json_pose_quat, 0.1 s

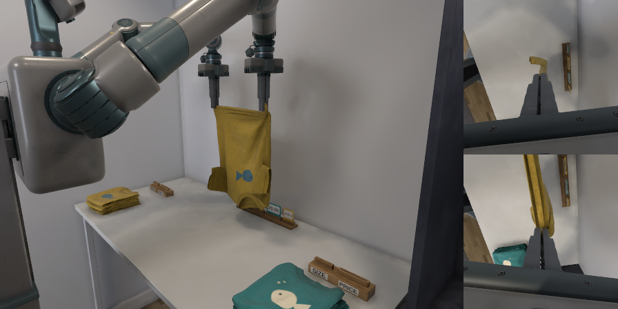R 675 -138 507, -1 0 -100, 95 -31 -1, 3. L 674 138 507, -1 0 -100, 100 0 -1, 2. Base. Camera -114 -859 582, 64 73 -22, 75 -66 -2
{"right": {"position": [0.675, -0.138, 0.507], "rotation": [0.004, -0.810, -0.586, 0.002], "gripper": 0.003}, "left": {"position": [0.674, 0.138, 0.507], "rotation": [0.001, -0.706, -0.708, 0.003], "gripper": 0.002}, "base": [0.000, 0.000, 0.000]}

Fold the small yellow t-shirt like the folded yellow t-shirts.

{"right": {"position": [0.700, -0.123, 0.495], "rotation": [0.000, -0.809, -0.588, 0.004], "gripper": 0.001}, "left": {"position": [0.700, 0.151, 0.495], "rotation": [0.004, -0.704, -0.710, -0.001], "gripper": 0.003}}
